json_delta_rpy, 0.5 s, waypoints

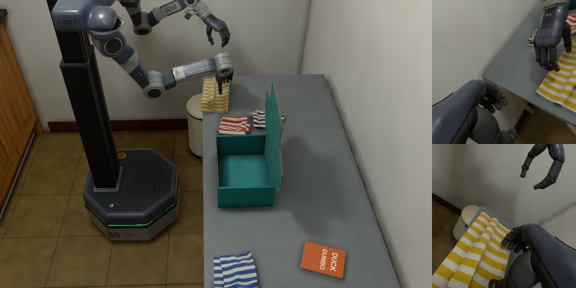R 493 23 852, 0 3 -100, 9 100 3, 64, tips 15 7 125, 21 86 126, 4 86 125, -13 86 121, -28 89 109. L 482 248 939, 12 -7 -99, -87 48 -14, 42, tips 15 -18 124, 21 -76 125, 4 -76 125, -13 -76 122, -28 -78 110. Base. Camera 455 -1609 2044, 1 72 -69, 100 -1 0

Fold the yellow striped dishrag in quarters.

{"right": {"position": {"x": 0.9, "y": 7.0, "z": -4.5}, "rotation": {"roll": 0.4, "pitch": 0.0, "yaw": 4.7}, "grip": 0.67, "thumb": {"thumb_x": 0.0, "thumb_y": 0.3, "thumb_z": 0.0}, "index": {"index_x": -0.1, "index_y": -1.1, "index_z": 0.0}, "middle": {"middle_x": 0.0, "middle_y": 0.2, "middle_z": 0.0}, "ring": {"ring_x": 0.1, "ring_y": -1.1, "ring_z": 0.0}, "little": {"little_x": 0.2, "little_y": -0.9, "little_z": 0.2}}, "left": {"position": {"x": 0.7, "y": 6.3, "z": 3.6}, "rotation": {"roll": 0.0, "pitch": 0.0, "yaw": 0.1}, "thumb": {"thumb_x": 0.1, "thumb_y": 0.1, "thumb_z": 0.0}, "index": {"index_x": 0.0, "index_y": -0.1, "index_z": 0.0}, "middle": {"middle_x": 0.0, "middle_y": -0.1, "middle_z": 0.0}, "ring": {"ring_x": 0.0, "ring_y": 0.2, "ring_z": 0.0}, "little": {"little_x": 0.0, "little_y": -0.2, "little_z": 0.0}}, "base": {"forward": -0.2, "left": 0.1, "turn_left": 0.0}}
